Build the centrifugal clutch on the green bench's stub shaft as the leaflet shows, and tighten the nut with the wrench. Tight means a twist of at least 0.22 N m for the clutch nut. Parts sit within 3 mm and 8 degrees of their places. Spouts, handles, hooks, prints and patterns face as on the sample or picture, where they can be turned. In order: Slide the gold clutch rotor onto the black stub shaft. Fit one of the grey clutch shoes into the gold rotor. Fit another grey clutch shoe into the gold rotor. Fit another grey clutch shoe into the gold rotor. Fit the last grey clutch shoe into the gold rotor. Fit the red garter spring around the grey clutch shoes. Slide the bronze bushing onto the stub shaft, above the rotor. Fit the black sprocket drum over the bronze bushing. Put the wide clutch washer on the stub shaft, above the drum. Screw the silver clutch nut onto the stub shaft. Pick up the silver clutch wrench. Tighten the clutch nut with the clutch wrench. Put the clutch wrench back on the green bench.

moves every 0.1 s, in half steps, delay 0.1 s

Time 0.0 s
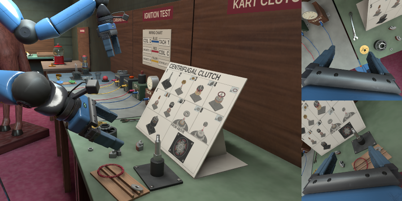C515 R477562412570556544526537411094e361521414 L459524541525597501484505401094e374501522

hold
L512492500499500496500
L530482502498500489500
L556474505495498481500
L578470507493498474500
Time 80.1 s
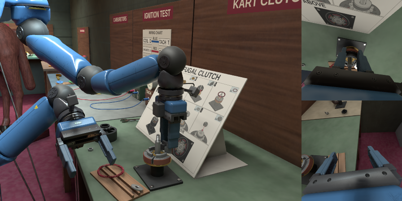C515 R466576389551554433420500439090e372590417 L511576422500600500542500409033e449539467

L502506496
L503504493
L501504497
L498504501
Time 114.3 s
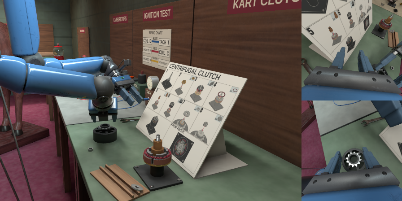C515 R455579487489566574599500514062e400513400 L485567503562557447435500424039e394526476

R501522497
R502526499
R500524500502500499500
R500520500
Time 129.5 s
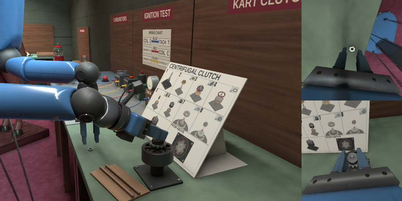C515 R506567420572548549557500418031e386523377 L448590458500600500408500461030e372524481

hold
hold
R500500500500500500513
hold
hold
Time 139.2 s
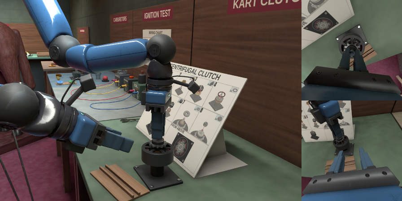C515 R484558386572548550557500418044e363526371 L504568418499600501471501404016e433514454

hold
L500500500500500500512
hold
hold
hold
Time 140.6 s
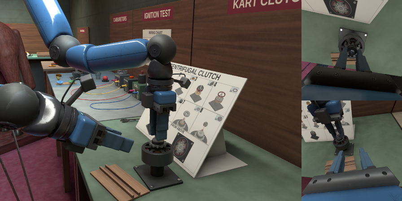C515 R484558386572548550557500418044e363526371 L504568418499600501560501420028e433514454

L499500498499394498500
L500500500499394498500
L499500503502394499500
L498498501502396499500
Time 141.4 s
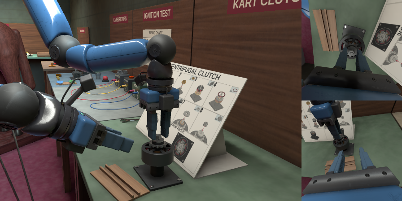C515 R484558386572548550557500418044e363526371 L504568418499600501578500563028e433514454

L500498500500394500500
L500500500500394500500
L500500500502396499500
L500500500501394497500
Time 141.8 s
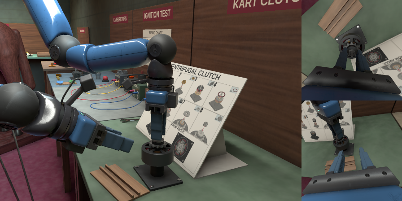C515 R484558386572548550557500418044e363526371 L504568418499600501509499600028e433514454

L500500500501394497500
L498500501500394500500
L497498499500394500500
L500498500502394499500
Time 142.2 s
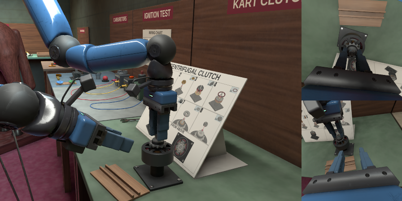C515 R484558386572548550557500418044e363526371 L504568418499600501434499575028e433514454

L500500500502394499500
L500500500499394498500
L500500500499396498500
L500498500502418499500
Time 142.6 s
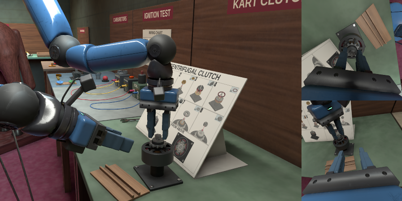C515 R484558386572548550557500418044e363526371 L504568418499600501400499505028e433514454

L500498500500460500500
L500500500500490500500
hold
hold
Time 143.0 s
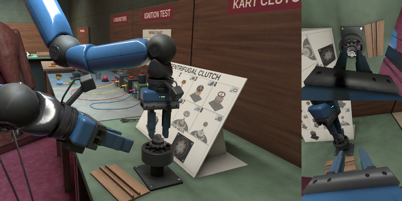C515 R484558386572548550557500418044e363526371 L504568418499600501403499477028e433514454

L500498500500502500485
hold
L498500501500500500500
hold
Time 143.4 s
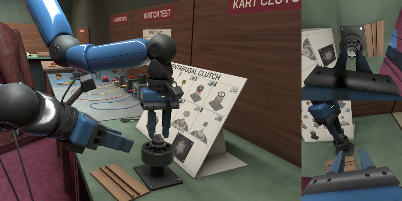C515 R484558386572548550557500418044e363526371 L504568418499600501402499478028e433514454

L500500500
hold
L500498500500524500500
L500498500500566500496
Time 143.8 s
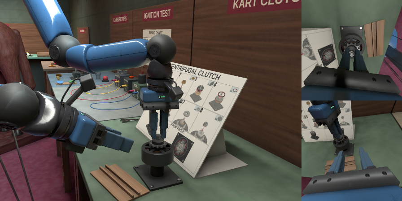C515 R484558386572548550557500418044e363526371 L504568418499600501402499480016e433514454

L500498500498596501500
L500500500498604501500
L500500500498606501500
L500500500498606501500
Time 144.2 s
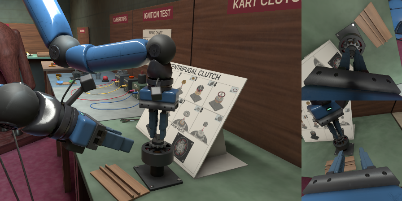C515 R484558386572548550557500418044e363526371 L504568418500600501413499548016e433514454

L500500500498606501500
L500500500499606503500
L500500500499606503500
L500500500498606501500
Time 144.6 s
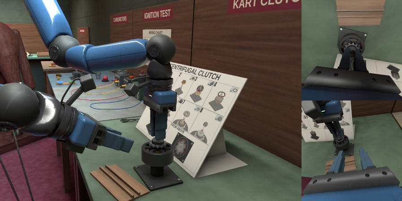C515 R484558386572548550557500418044e363526371 L504568418499600501474499597016e433514454

L500500500498606501500
L500500500498606501500
L500500500498606501500
L500500500498606501500
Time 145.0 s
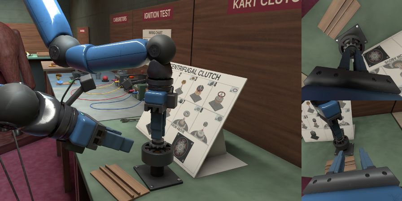C515 R484558386572548550557500418044e363526371 L504568418499600501552500585016e433514454

L500500500498606501500
L500500500498606501500
L500500500498606501500
L500500500499606503500
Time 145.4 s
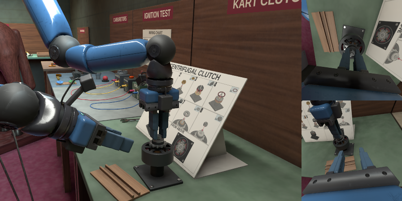C515 R484558386572548550557500418044e363526371 L504568418500600501598500522016e433514454

L500500500501606502500
L500500500500606500500
L500500500498606501500
L500500500498606501500
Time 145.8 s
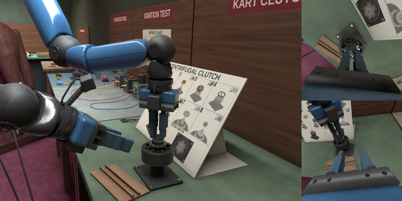C515 R484558386572548550557500418044e363526371 L504568418500600501583501444016e433514454

L500500500498606501500
L500500500499606503500
L500500500499606503500
L500500500498606501500
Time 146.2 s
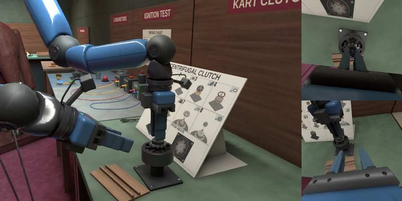C515 R484558386572548550557500418044e363526371 L504568418499600501517501401016e433514454

L500498500498582501500
L500498500500540500500
hold
hold
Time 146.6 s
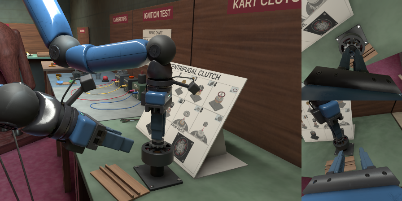C515 R484558386572548550557500418044e363526371 L504568418499600501470501405016e433514454

hold
hold
hold
hold
hold
L500498500500500500512
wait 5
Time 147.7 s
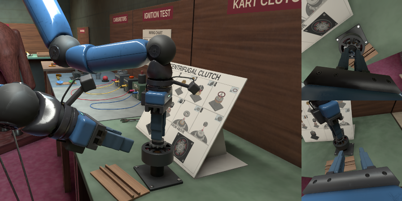C515 R484558386572548550557500418044e363526371 L504568418499600501470501405028e433514454

L500500500500476500500
L500500500500432500500
L498498501500404500500
L498498501502396499500
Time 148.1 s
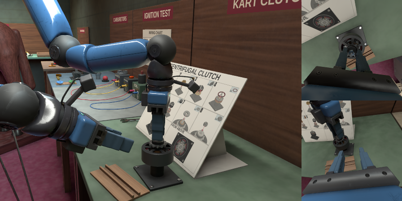C515 R484558386572548550557500418044e363526371 L504568418499600501503501400028e433514454

L500500500502394499500
L500500500502394499500
L500500500502394499500
L500500500501394497500
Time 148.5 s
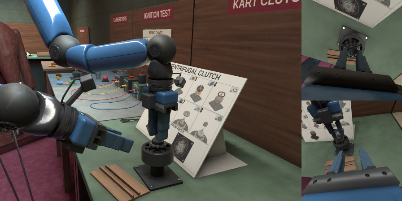C515 R484558386572548550557500418044e363526371 L504568418499600501574502433028e433514454

L500500500499394498500
L498498501500394500500
L498498501500394500500
L500500500502394499500
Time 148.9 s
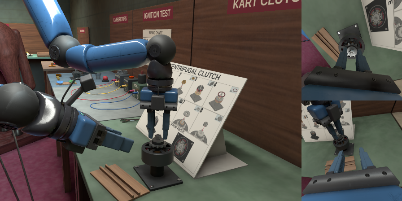C515 R484558386572548550557500418044e363526371 L504568418499600501600501507028e433514454

L500500500502394499500
L499500498502394499500
L499500498500394500500
L500498500500394500500
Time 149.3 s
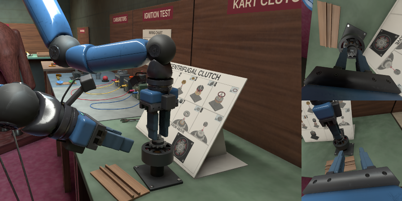C515 R484558386572548550557500418044e363526371 L503568418499600501564499577028e433514454

L501498502502394499500
L500500500502394499500
L500500500501394497500
L500500500499396498500
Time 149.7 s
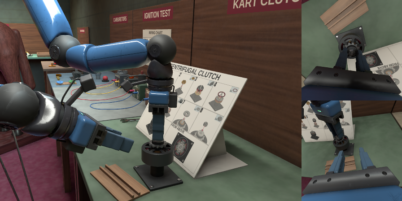C515 R484558386572548550557500418044e363526371 L504568418499600501489499599028e433514454

L498500501500396500500
L498498501502394499500
L500498500502394499500
L500500500500394500500
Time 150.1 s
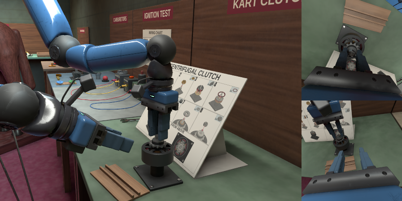C515 R484558386572548550557500418044e363526371 L504568418499600501421499561028e433514454

L500500500499394498500
L500500500501394497500
L500500500502418499500
L500498500500460500500
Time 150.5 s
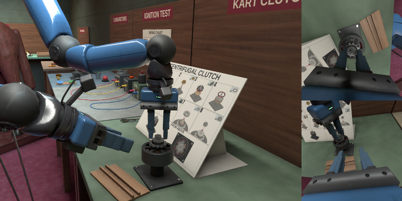C515 R484558386572548550557500418044e363526371 L504568418500600501401500488028e433514454

hold
hold
hold
L500500500500500500485
hold
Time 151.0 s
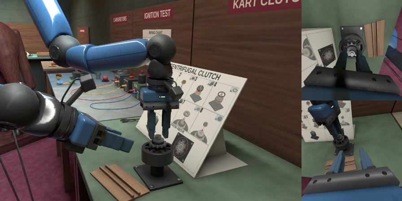C515 R484558386572548550557500418044e363526371 L504568418499600501403500478028e433514454

hold
hold
hold
hold
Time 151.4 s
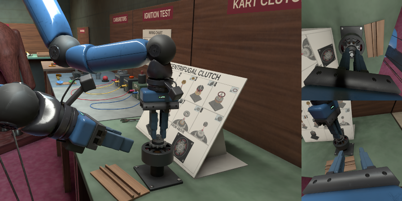C515 R484558386572548550557500418044e363526371 L504568418499600501403499478016e433514454

L500500500500526500496
L500500500500568500500
L500500500500596500500
L500500500500604500500
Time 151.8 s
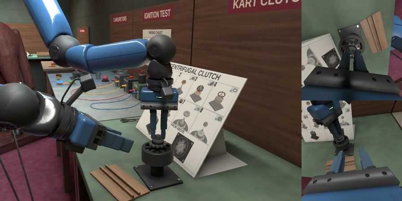C515 R484558386572548550557500418044e363526371 L504568418499600501402499521016e433514454

L500500500498606501500
L500500500498606501500
L500500500499606503500
L500500500499606503500
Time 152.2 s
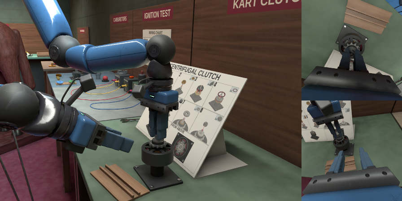C515 R484558386572548550557500418044e363526371 L504568418499600501447499585016e433514454

L500500500498606501500
L500500500500606500500
L500500500500606500500
L500500500498606501500
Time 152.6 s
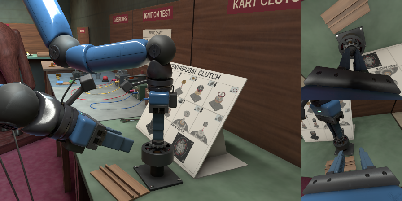C515 R484558386572548550557500418044e363526371 L504568418500600501525499597016e433514454

L500500500499606503500
L500500500499606503500
L500500500498606501500
L500500500498606501500
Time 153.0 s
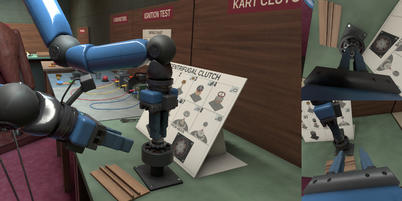C515 R484558386572548550557500418044e363526371 L504568418499600501587500549016e433514454

L500500500498604501500
L500500500498606501500
L500500500498606501500
L500500500498606501500
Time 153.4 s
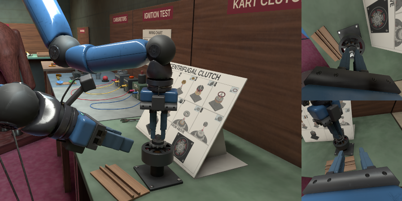C515 R484558386572548550557500418044e363526371 L504568418500600501596501472016e433514454

L500500500499606503500
L500500500501606502500
L500500500500590500500
L500500500498562501500
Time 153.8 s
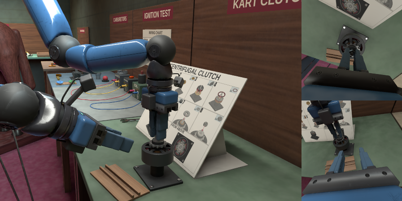C515 R484558386572548550557500418044e363526371 L504568418500600501550501413016e433514454

L500500500500542500500
L500500500500536500500
L500500500500534500500
L500500500500534500500
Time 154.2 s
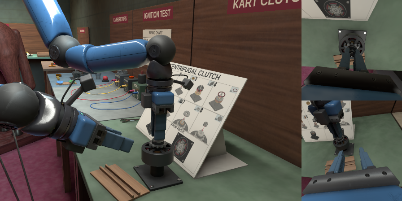C515 R484558386572548550557500418044e363526371 L504568418500600501522501402016e433514454

L500500500498552501500
L500500500498580501500
L500500500500574500500
L500500500500538500500
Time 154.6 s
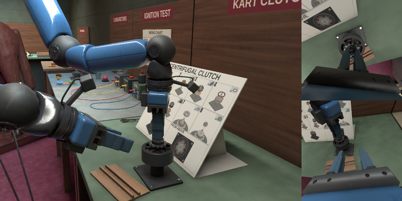C515 R484558386572548550557500418044e363526371 L504568418500600501474501403016e433514454

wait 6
L500502500
hold
hold
L500502500500500500512
hold
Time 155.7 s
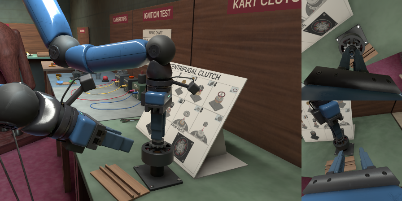C515 R484558386572548550557500418044e363526371 L504568418500600501470501405016e433514454

hold
L500500500
L500498500500476500500
L500498500500434500500
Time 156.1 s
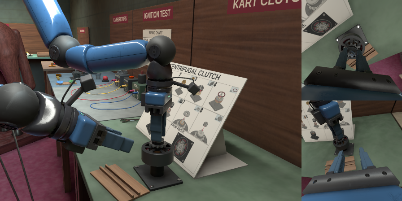C515 R484558386572548550557500418044e363526371 L504569418500600501477501403028e433514454

L500500500500404500500
L500500500502396499500
L500500500502394499500
L500498500500394500500
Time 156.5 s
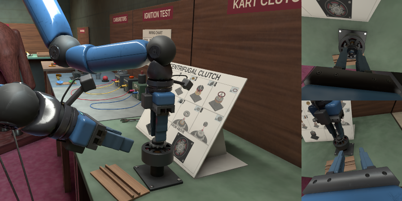C515 R484558386572548550557500418044e363526371 L504569418499600501551501414028e433514454

L498498501500394500500
L498500501502394499500
L500500500502394499500
L500500500502394499500
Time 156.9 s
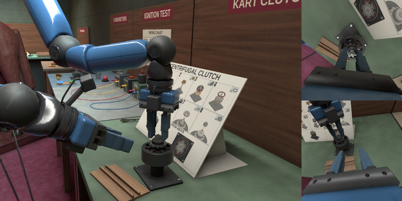C515 R484558386572548550557500418044e363526371 L504569418499600501597501477028e433514454

L500500500502394499500
L500500500500394500500
L500498500499394498500
L500498500501394497500
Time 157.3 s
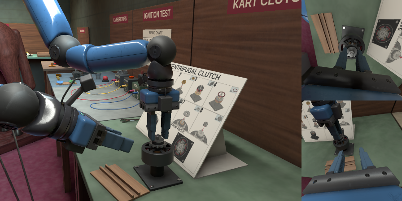C515 R484558386572548550557500418044e363526371 L504569418499600501584500554028e433514454

L498500501502394499500
L500500500500394500500
L500500500500394500500
L500498500502394499500
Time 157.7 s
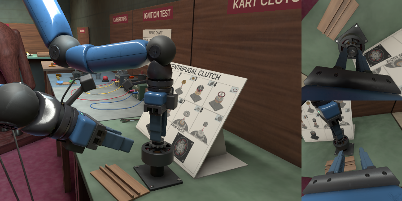C515 R484558386572548550557500418044e363526371 L504569418499600501519499598028e433514454

L500498500502394499500
L499500498500394500500
L498500501500394500500
L500500500501394497500
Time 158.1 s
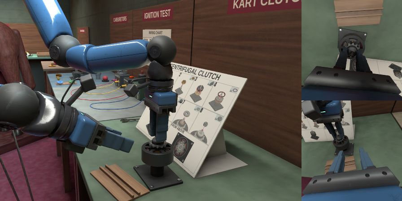C515 R484558386572548550557500418044e363526371 L504569418499600501442499582028e433514454

L500500500501394497500
L500500500500396500500
L500498500500394500500
L500498500502394499500
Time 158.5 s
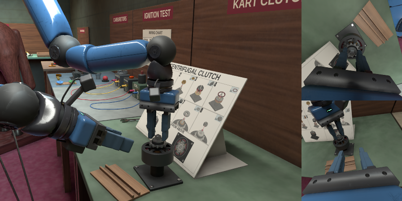C515 R484558386572548550557500418044e363526371 L504569418499600501401499515028e433514454

L498500501502418499500
L498500501500462500500
L500500500500490500500
hold
